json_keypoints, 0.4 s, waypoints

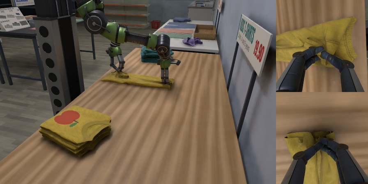R 573 -16 26, 11 -9 -99, 3 -99 10, 0, tips 0 -5 145, 12 3 147, -12 4 147. L 264 23 52, 31 -31 -90, -91 17 -37, 0, tips 0 5 140, 12 -5 144, -12 -5 144. Base. Camera 741 -1092 504, -27 85 -45, 95 30 0
{"right": {"points": [560.0, -5.0, 145.1, 572.7, -6.2, 25.4, 573.3, -26.1, 27.3], "thumb": [0.0, -5.4, 145.2], "index": [11.5, 3.2, 146.9], "middle": [-11.5, 3.5, 147.0]}, "left": {"points": [227.7, 60.5, 159.8, 255.4, 24.8, 48.2, 273.6, 21.3, 55.6], "thumb": [0.0, 5.4, 140.1], "index": [11.5, -4.8, 143.9], "middle": [-11.5, -5.3, 143.7]}, "base": [0.0, 0.0, 0.000]}

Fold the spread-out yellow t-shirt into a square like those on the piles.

{"right": {"points": [559.6, -19.6, 160.4, 573.8, -13.0, 41.1, 574.6, -33.0, 41.7], "thumb": [0.0, 27.2, 122.1], "index": [11.5, -24.7, 130.3], "middle": [-11.5, -24.5, 130.4]}, "left": {"points": [225.7, 33.0, 196.4, 256.0, -5.1, 86.3, 274.3, -7.4, 94.0], "thumb": [0.0, -13.8, 128.6], "index": [11.5, 14.1, 133.5], "middle": [-11.5, 13.5, 133.6]}}
